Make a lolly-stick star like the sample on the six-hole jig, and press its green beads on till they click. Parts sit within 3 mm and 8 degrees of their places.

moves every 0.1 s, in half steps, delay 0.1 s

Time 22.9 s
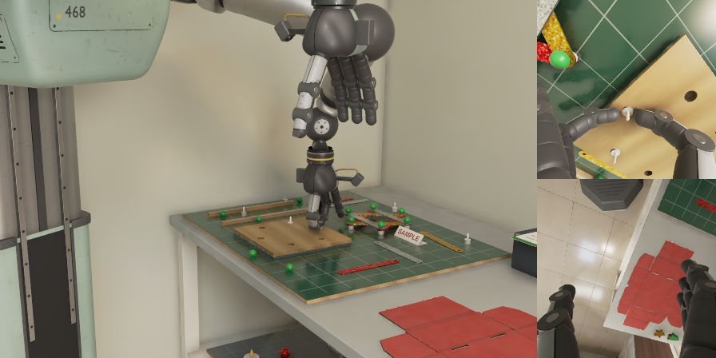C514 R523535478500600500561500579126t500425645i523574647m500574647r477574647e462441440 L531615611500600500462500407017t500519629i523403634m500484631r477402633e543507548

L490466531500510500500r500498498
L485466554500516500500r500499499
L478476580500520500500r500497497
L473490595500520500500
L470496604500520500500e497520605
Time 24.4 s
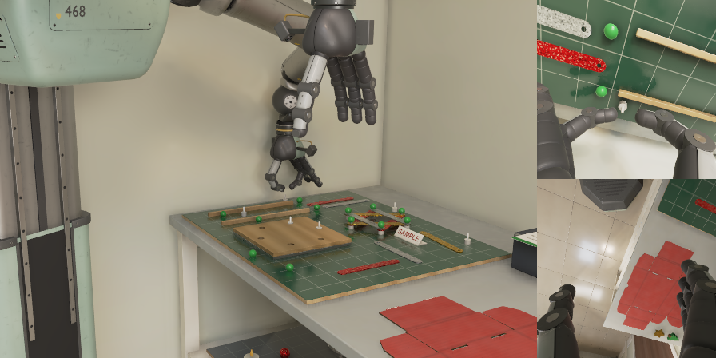C514 R523534479500600500561500579126t500425645i523574647m500574647r477574647e462441439 L515611675500600500423500436019t500519629i523404635m500482631r477400631e532511610

hold
L498498498
hold
hold
hold
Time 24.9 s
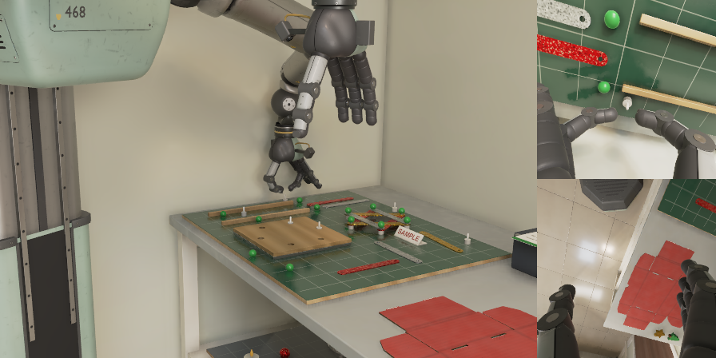C514 R523535478500600500561500579126t500425645i523574647m500574647r477574647e461441439 L514612677500600500421500438019t500519629i523404635m500482631r477400631e530512611

L496508499
L496518499
L498522498
L498520500t500498500i500493494m500502500r500498498e490518502
L498514498t500495500m500506500e492516502
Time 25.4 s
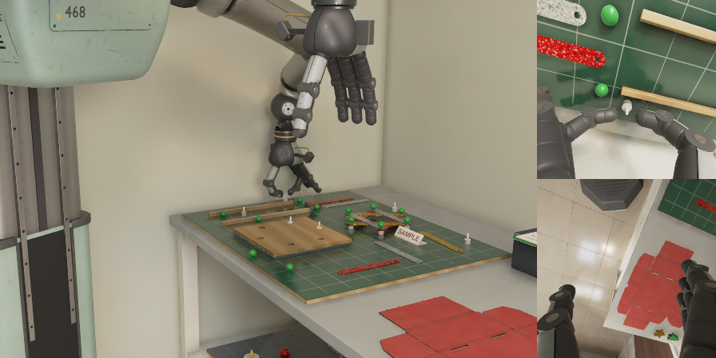C514 R523535478500600500561500579126t500425645i523574647m500574647r477574647e462441439 L514616677500600500421500438019t500519629i523404635m500482631r477400631e529515612

L496508499500502500500i500494495e493510506
Lt500496500m500506500e496504503
L498498498500500498500t500496499m500506499
Lm500506499
Lt500501499m500502499
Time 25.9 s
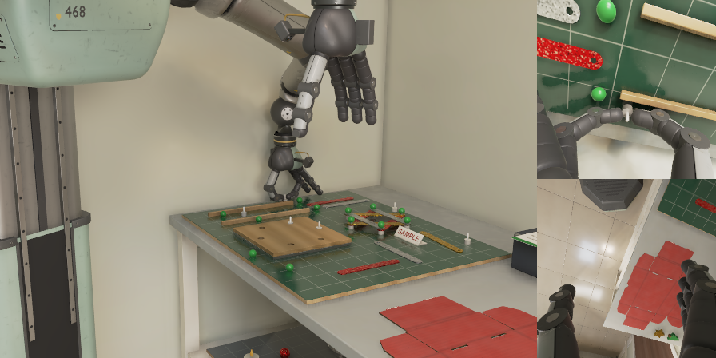C514 R523534478500600500561500579126t500425645i523574647m500574647r477574647e462441439 L514618677500600500421500439007t500514629i523398629m500489631r477400632e528516612

Lt500500499i500502502m500503498r500499499
Li500504503r500501501
Lt500497499i500505504m500503499r500502502
Li500504503m500503499
L498492500i500506504r500502501
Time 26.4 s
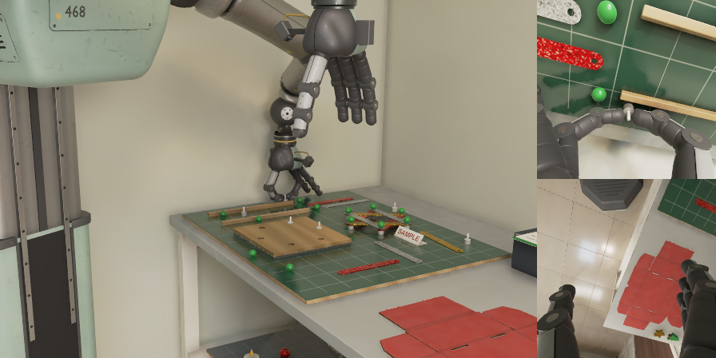C514 R523535478500600500561500579126t500425645i523574647m500574647r477574647e462441439 L514618677500600500421500439007t500515629i523401633m500490631r477402633e528516612

L498486500t500498499i500506504
L496480501i500505504m500504498r500501501
L496478499i500503502r500504503
L498486498
L498494498r500502501
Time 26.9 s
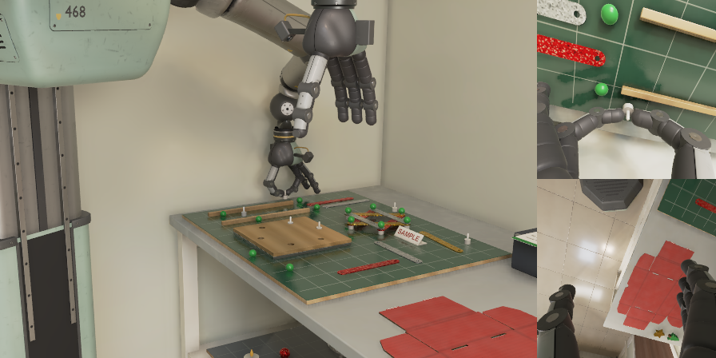C514 R523535478500600500561500579126t500425645i523574647m500574647r477574647e462441439 L514614677501600500421500439007t500514629i523408637m500490631r477404635e529515612

Lr500501500
Lr500501501
L498496498500498500500
L498486488500492500500
L496476472500484500500r500500499
L497472444500474500500r500498498
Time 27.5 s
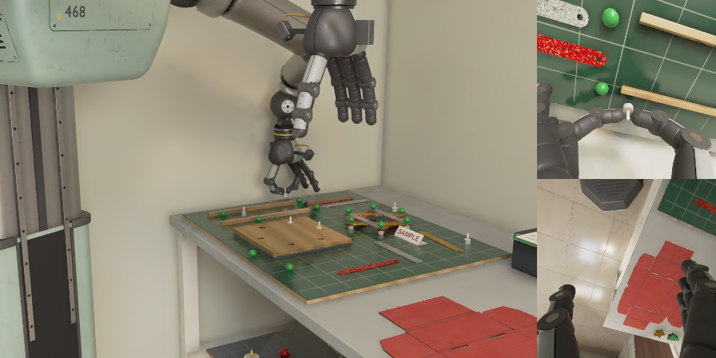C514 R523534479500600500561500579126t500425645i523574647m500574647r477574647e462441439 L514612675500600500424500435007t500514629i523409638m500490631r477408638e531513609

L498472419500468500500r500499499e544474438
L499480404500468500500r500501501e547464429
L497492396498468500500e540474424
L495498397498468500500
L495498397500466500500
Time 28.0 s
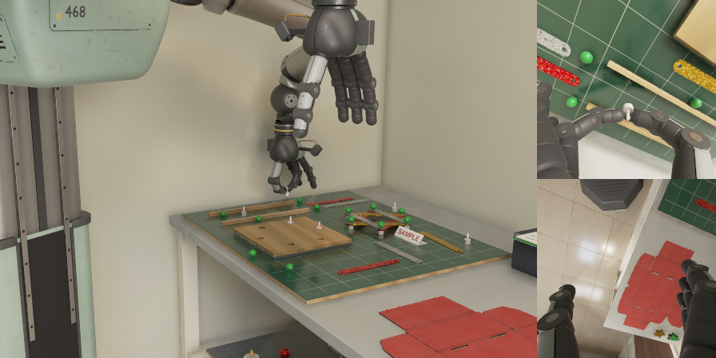C514 R523535478500600500561500579126t500425645i523574647m500574647r477574647e462441440 L514608654500600500443500418007t500514629i523409638m500490631r477408638e541508594

L497498395500466500500
L495500397498468500500
L497500395498468500500e510486408
L497498395498466500500e504486401
L497498395500466500500
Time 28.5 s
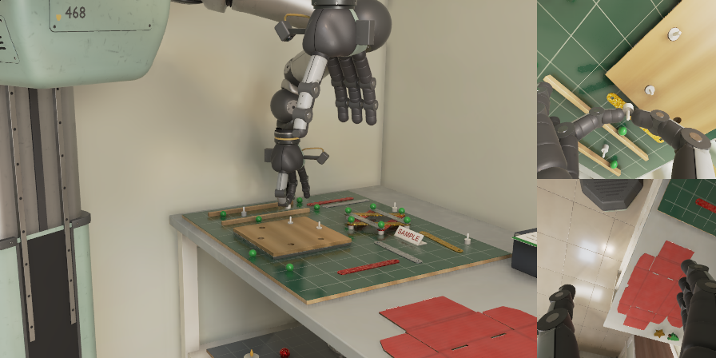C514 R523534478500600500561500579126t500425645i523574647m500574647r477574647e462441440 L514608626500600500471500404007t500514629i523409638m500490631r477409638e546504570

L495500395500468500500
L495500397498468500500
L497498396498468500500
L496498403500468500500
L496498411500468500500e459488392
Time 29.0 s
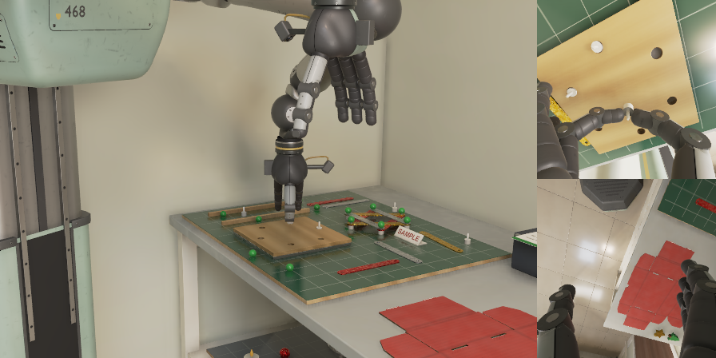C514 R523535478500600500561500579126t500425645i523574647m500574647r477574647e462441440 L513607598500600500501500400007t500514629i523409638m500490631r477409638e544497543

L497498437500472498500e456508407
L496498462498470500500e460522433
L496500482498442500500e459538449
L497500495498410500500e478522474
L498500500498392498500
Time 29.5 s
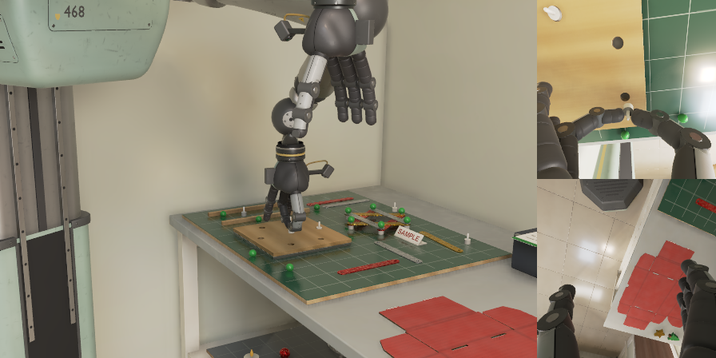C514 R523534478500600500561500579126t500425645i523574647m500574647r477574647e462441440 L513607583500600500536500407007t500514629i523409638m500490631r477409638e534500522

L500498500500390498500e497498496
L498498500500390500500e492504491
L496498499500390500500
L496498499498390500500e496504493
L498500500498396500500
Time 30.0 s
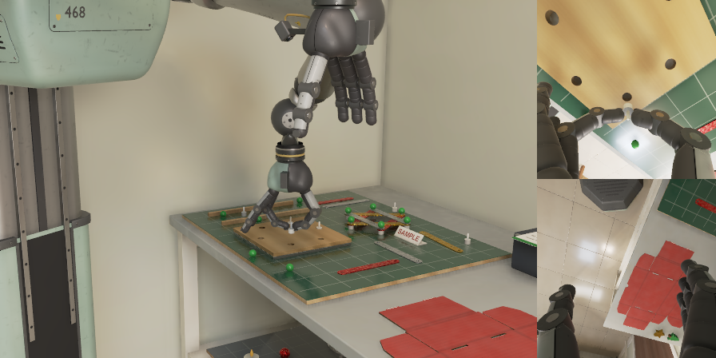C514 R523535478500600500561500579126t500425645i523574647m500574647r477574647e462441440 L513607583500600500598500481007t500514629i523409638m500490631r477409638e533500522

L498512502500436500500
L498524500e486524491
L498524498e474536483
L498514498500500500500e478528484
Le488514490
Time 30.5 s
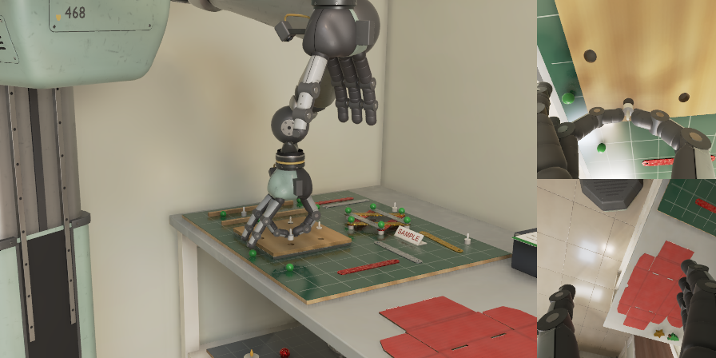C514 R523535478500600500561500579126t500425645i523574647m500574647r477574647e462441440 L513612583500600500595500530007t500514629i523409638m500490631r477409638e531505520

L496500501
hold
hold
L498500500
L498500502
L496504503
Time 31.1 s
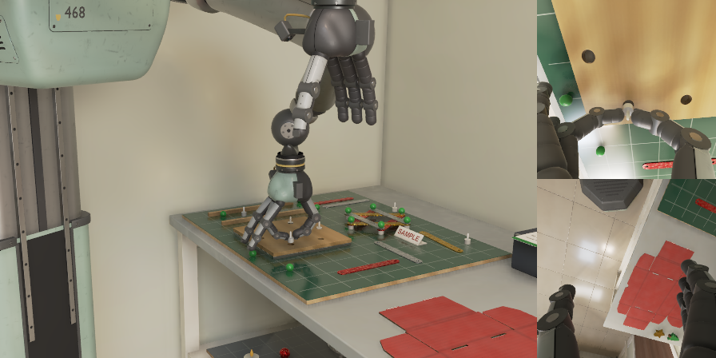C514 R523535478500600500561500579126t500425645i523574647m500574647r477574647e462441440 L513613583500600500595500530007t500514629i523409638m500490631r477409638e529507519

L496506501
L498508498e491510494
L498506498e486514491
Le488510492
L498500500
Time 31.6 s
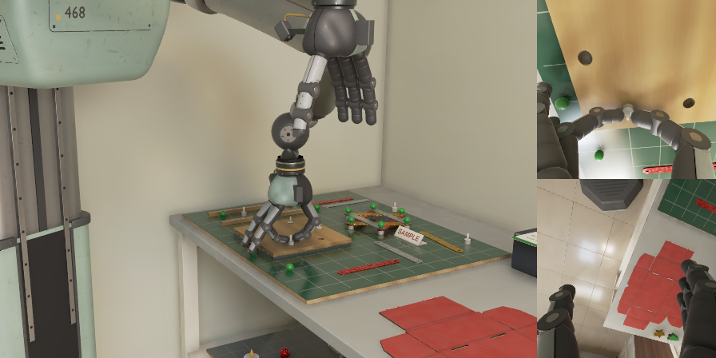C514 R523535478500600500561500579126t500425645i523574647m500574647r477574647e462441440 L513615583500600500595500530007t500514629i523409638m500490631r477409638e528510519

hold
hold
L496500501m500503499
Lt500499500m500501500
L498500498t500501500m500499500
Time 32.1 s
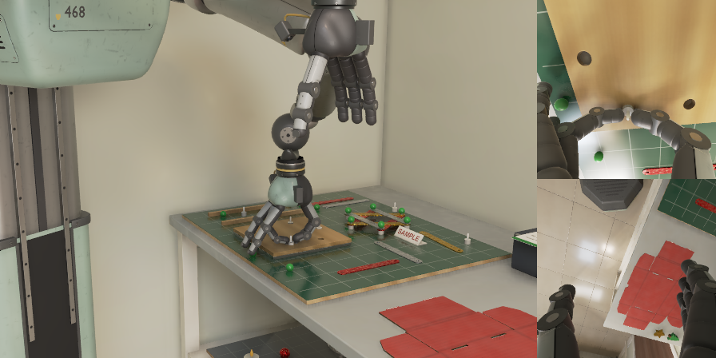C514 R523535478500600500561500579126t500425645i523574647m500574647r477574647e462441440 L513615584500600500595500531007t500514629i523409638m500490631r477409638e527510519

hold
Lt500502500m500498500
Lt500504500i500496497m500495500r500496497
Lt500505500i500492495m500493500r500492494
L496494503t500503500i500492494r500491493
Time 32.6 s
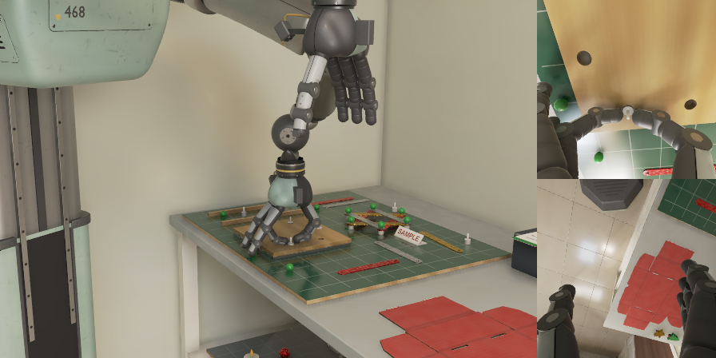C514 R523535478500600500561500579126t500425645i523574647m500574647r477574647e462441440 L513615583500600500595500530010t500516629i523408637m500488631r477409638e527510518

L492484512500498500500i500493495r500492494
L487474525500496500500i500497497r500495496
L478466550500494500500i500496496r500497497
L470466572500494500500i500496496
L463476589500494500500e554508615
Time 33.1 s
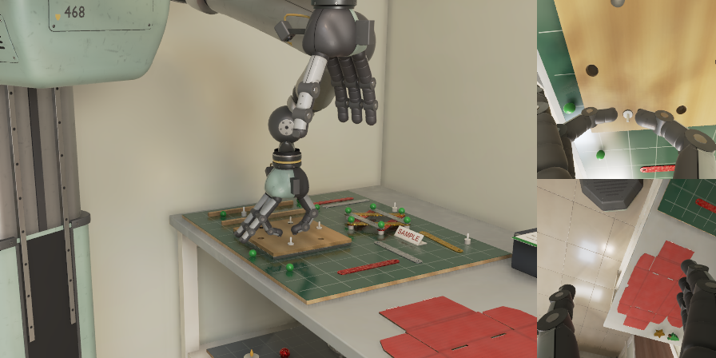C514 R523535478500600500561500579126t500425645i523574647m500574647r477574647e462441440 L511611589500600500594500533019t500519629i523401632m500482631r477398630e531510525

L460490594500494500500i500496496e552502632
L460498594500494500500r500498498e539498639
L458498594500494500500e529492641
L458498594500494500500r500498498e519482643
L458498594500494500500r500495495e504486636
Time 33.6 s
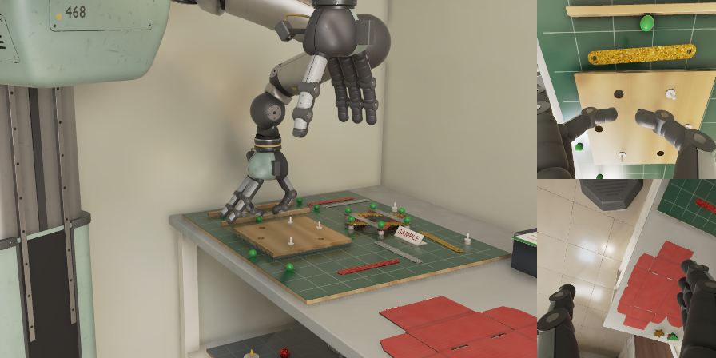C514 R523534479500600500561500579126t500425645i523574647m500574647r477574647e462441440 L501608613500600500592500538019t500519629i523402633m500482631r477402634e543511561

L458498594500494500500i500496496e492482630
L459498596502494500500e483484618
L463506589502492500500e475500595
L465514579500492500500
L475516556i500496496
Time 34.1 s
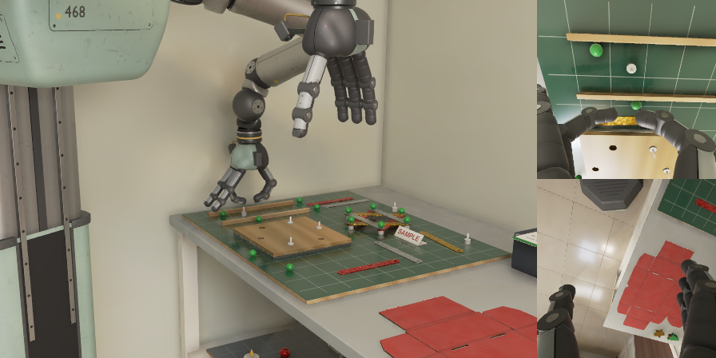C514 R523534479500600500561500579126t500425645i523574647m500574647r477574647e462441440 L491609638500600500590500544019t500519629i523402633m500482631r477402633e540508595

L483514534500496500500
L493508514
Li500494494
hold
hold
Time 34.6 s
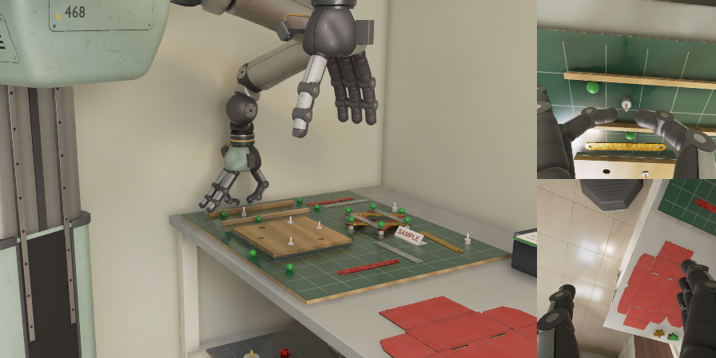C514 R523534478500600500561500579126t500425645i523574647m500574647r477574647e462441440 L487612647500600499588500547019t500519629i523402633m500482631r477402633e536509604

L498508498i500496496
L499518496
L499522496e496528482
L498520498t500498499m500503499e492542473
L498514498t500495499m500506499e494532479
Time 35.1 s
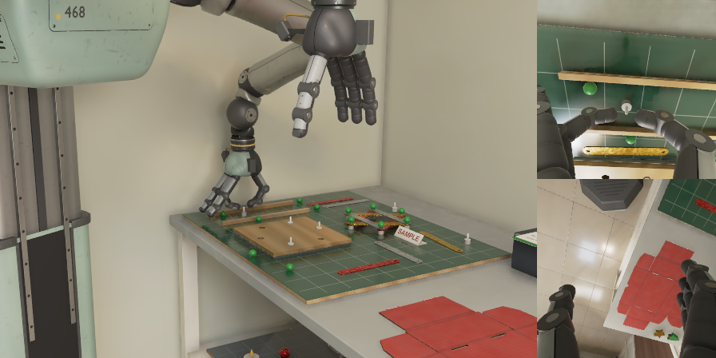C514 R523534478500600500561500579126t500425645i523574647m500574647r477574647e462441440 L488616647500600500589500547019t500519629i523402633m500482631r477402633e535515601

L498508498t500495500i500496496e498514490
Lt500496500m500505500
L496500501t500497500m500505500
Lt500497500m500505500
Lt500496500m500505500
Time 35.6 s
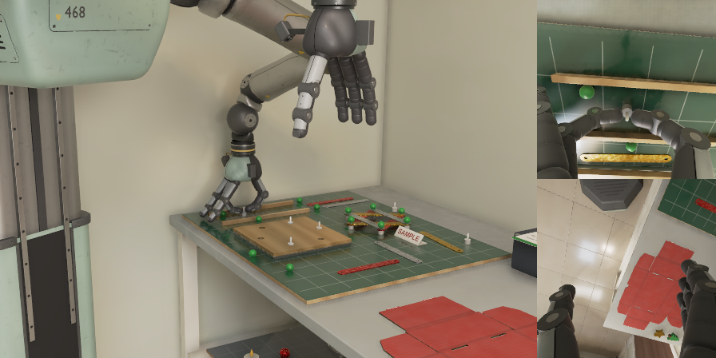C514 R523534478500600500561500579126t500425645i523574647m500574647r477574647e462441440 L488618647500600500588500547007t500514629i523402633m500489631r477402633e534517600

Lt500500499i500496497m500502499r500496497
Li500499499m500503497r500498499
Lt500500498i500501500r500501500
Li500503502m500502498r500503502
L498492498i500505504
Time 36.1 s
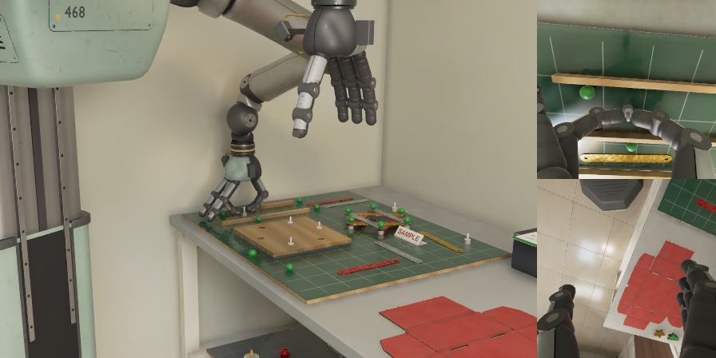C514 R523535478500600500561500579126t500425645i523574647m500574647r477574647e462441440 L488618647500600500588500547007t500515629i523402633m500490630r477403634e534517600

L498486498i500505504m500501500r500499499
L498480498t500498499i500506504m500502500
L498478500
L496484501r500497497
Lm500503499
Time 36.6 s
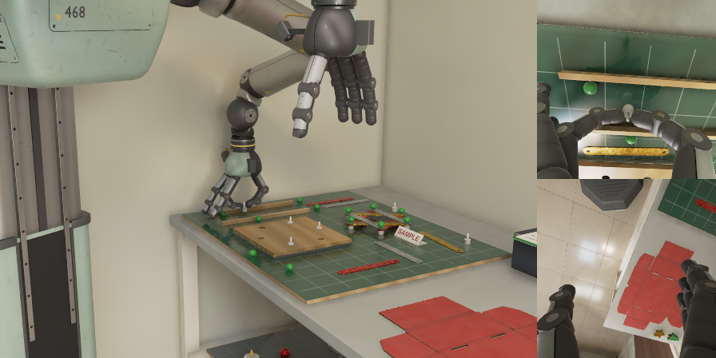C514 R523535478500600500561500579126t500425645i523574647m500574647r477574647e462441440 L488614646500600500588500547007t500515629i523409638m500490630r477407637e535515600

Lt500498499
hold
L500498498m500503498
L506486489500494500500
L514476479500486500500e521468483
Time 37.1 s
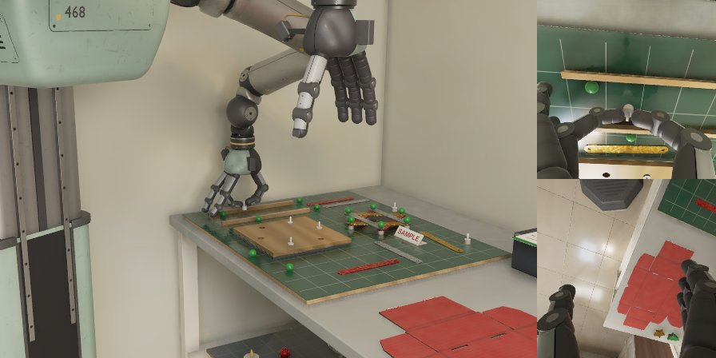C514 R523534478500600500561500579126t500425645i523574647m500574647r477574647e462441440 L488614647500600500588500547007t500515629i523409638m500490631r477409638e535515600

L530470457500480500500e532448469
L542472438500476500500
L552482426500474500500
L557492421500474498500
L561496418500474498500e522482389
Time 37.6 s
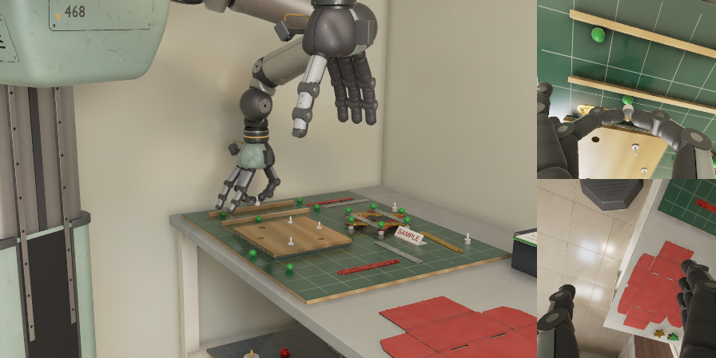C514 R523535478500600500561500579126t500425645i523574647m500574647r477574647e462441440 L497608634500600500578501562007t500515629i523409638m500490631r477409638e543505587

L559498420500476500500
L559500418500476500500
L559500418500474498500
L559498418500474498500
L559500418500474500500
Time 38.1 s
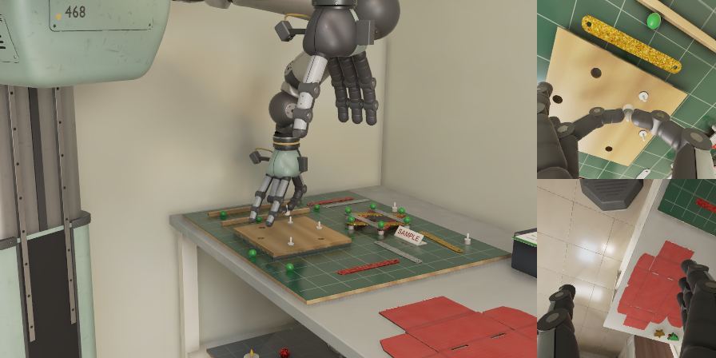C514 R523535478500600500561500579126t500425645i523574647m500574647r477574647e462441440 L514607612500600500561500579007t500515629i523409638m500490631r477409638e547497560

L556510423498474500500
L549520431498474500500
L535522450500478500500e482502444
L522518469500484500500e480522451
L507510486500490500500e485522468
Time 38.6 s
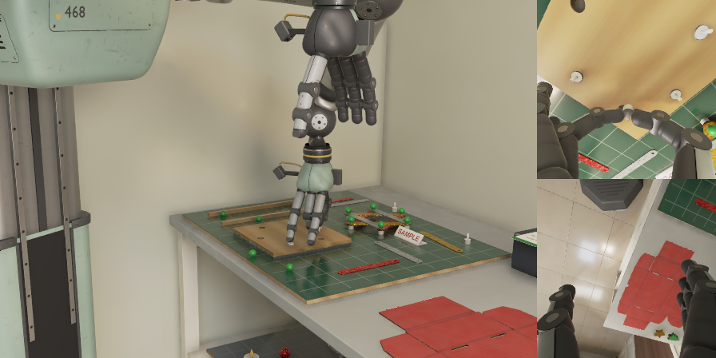C514 R523535478500600500561500579126t500425645i523574647m500574647r477574647e462441440 L528611594500600500542500591007t500515629i523409638m500490631r477409638e544490540

L499502496e494508493
hold
hold
L498500500e497506495
L498502498e490518484
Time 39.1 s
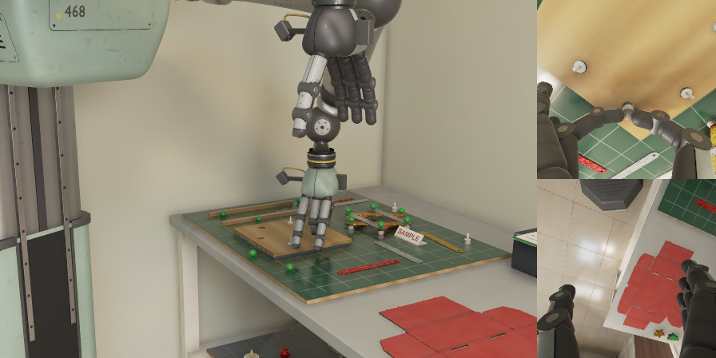C514 R523534478500600500561500579126t500425645i523574647m500574647r477574647e462441440 L529613592500600500538500593007t500515629i523409638m500490631r477409638e542493536

L498504498e488524482
L498506498e492518489
L498508500e495514495
L498506500
L496502501
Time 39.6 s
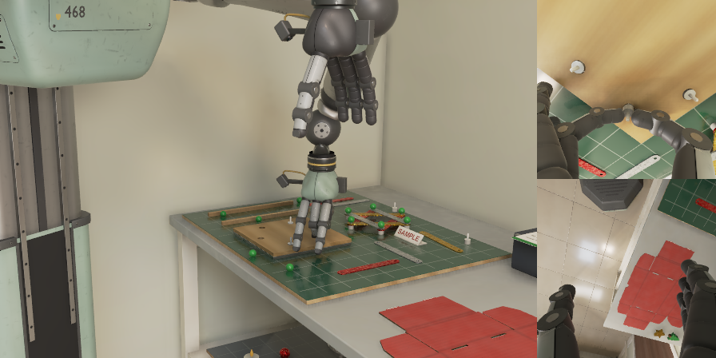C514 R523534478500600500561500579126t500425645i523574647m500574647r477574647e462441440 L530614592500600500538500593007t500515629i523409638m500490631r477409638e541497534

hold
hold
L496500499t500498500r500496497
L498502500t500499500m500501499r500499499
L498500500t500501500m500499500r500499500
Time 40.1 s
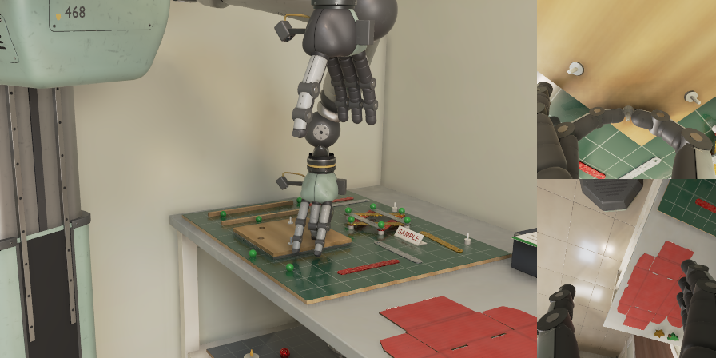C514 R523535478500600500561500579126t500425645i523574647m500574647r477574647e462441440 L529615592500600500538500593007t500515629i523409638m500490630r477409638e540498534

hold
Lt500502499m500498500
Lt500504500i500495497m500495500r500495496
Lt500505500i500492494m500493500r500492494
L498496498t500503500i500491494r500491493
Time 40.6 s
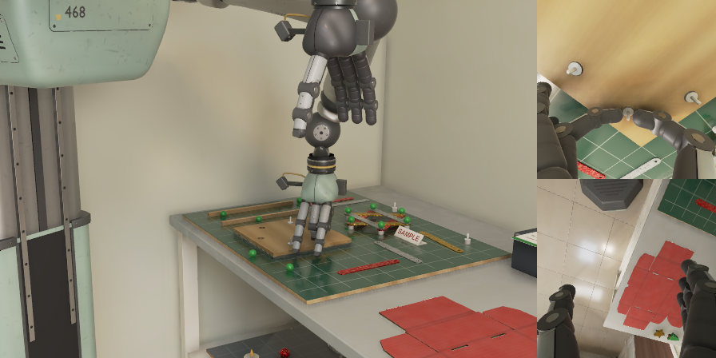C514 R523535478500600500561500579126t500425645i523574647m500574647r477574647e462441440 L529615592500600500538500593012t500517629i523407636m500487630r477407637e540498534

L498486500i500493494r500493494
L498474500i500495496r500496496
L496462501
L496458499r500496496
L496462499r500496496
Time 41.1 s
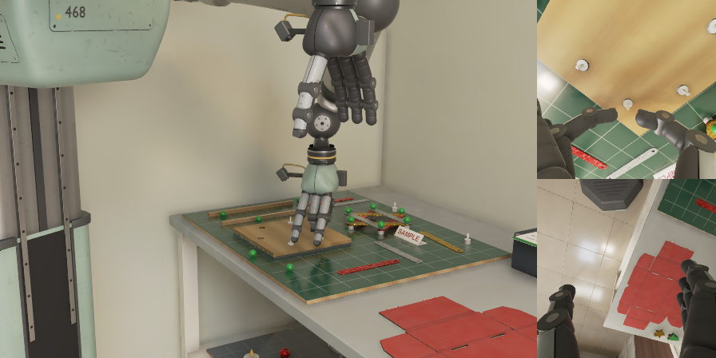C514 R523535478500600500561500579126t500425645i523574647m500574647r477574647e462441440 L529609592500600500538500593019t500519628i523398629m500482631r477402633e541495533

L498470500r500496496
L498484500
hold
hold
L510486500
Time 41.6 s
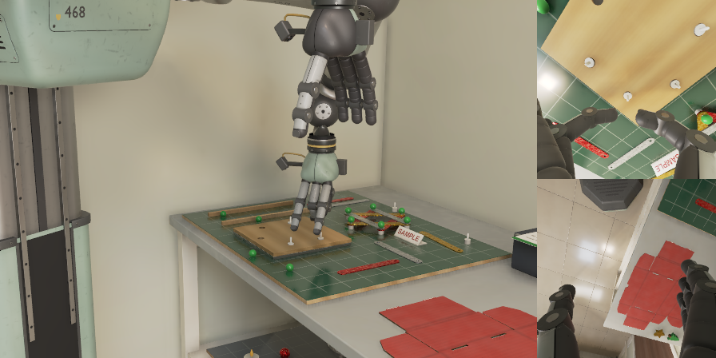C514 R523535478500600500561500579126t500425645i523574647m500574647r477574647e462441440 L529605592500600500538500593019t500520628i523398629m500482631r477402633e541490533

L527472501r500496496
L555460501500500498500
L578458502
L595472503
L603488503
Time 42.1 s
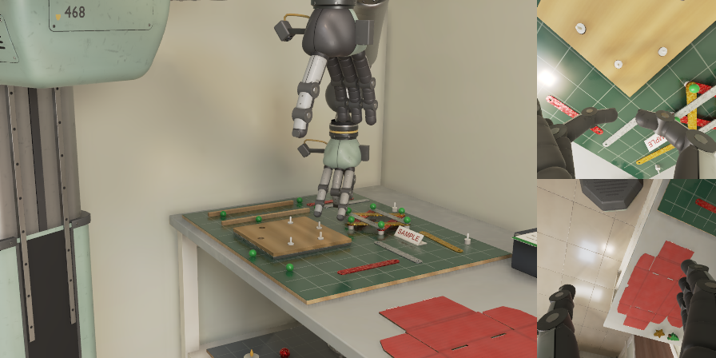C514 R523534478500600500561500579126t500425645i523574647m500574647r477574647e462441440 L546596592500600500538500593019t500520628i523398629m500482631r477403634e542482533

L607496502r500496496
L607496502
L606496501
L604498501
L604498501r500496497
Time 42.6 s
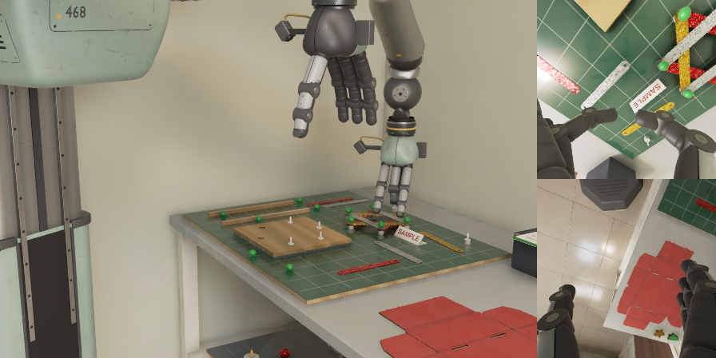C514 R523535478500600500561500579126t500425645i523574647m500574647r477574647e462441440 L573596593500600500538500593019t500520628i523398629m500482631r477403634e545481539

L607496502
L605496503
L600498502r500496496
L584506499
L566514501r500496497
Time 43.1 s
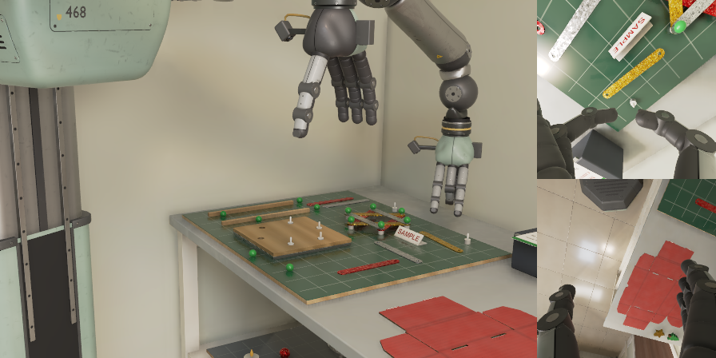C514 R523535478500600500561500579126t500425645i523574647m500574647r477574647e461441440 L602597594500600500538500593019t500520628i523398629m500482631r477400632e548484555

L539516500
L516514499
L502508498
hold
hold
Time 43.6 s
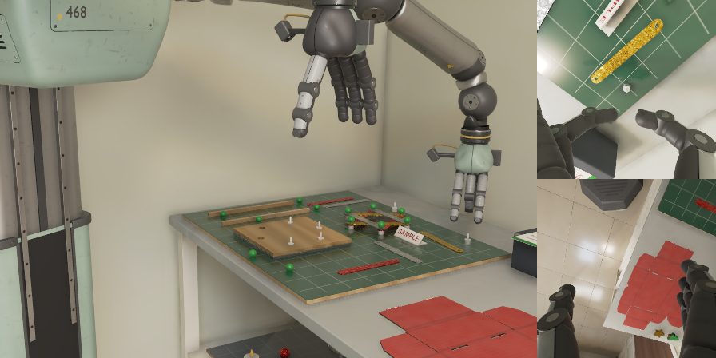C514 R523534478500600500561500579126t500425645i523574647m500574647r477574647e461441439 L610601594500600500538500593019t500520628i523398629m500482631r477397629e549491567

hold
hold
hold
L494496499
hold
hold
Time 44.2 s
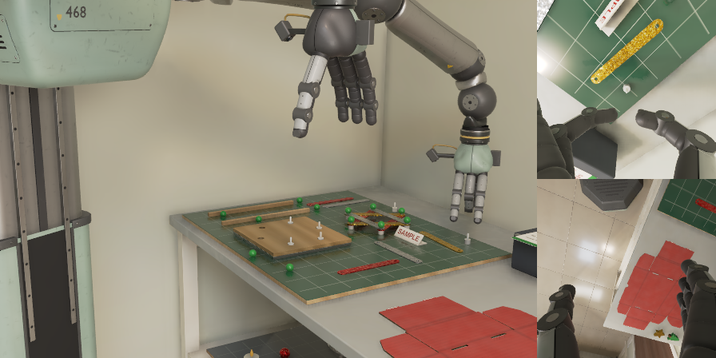C514 R523535478500600500561500579126t500425645i523574647m500574647r477574647e461441440 L609601594500600500538500593019t500520628i523398629m500482631r477397629e549491567

hold
R496502501 L496502499
R496516501e503520505 L496514499e498530509
R496534499e503538504 L496530501e498546509
R496542499e503546504 L496542501e500550508
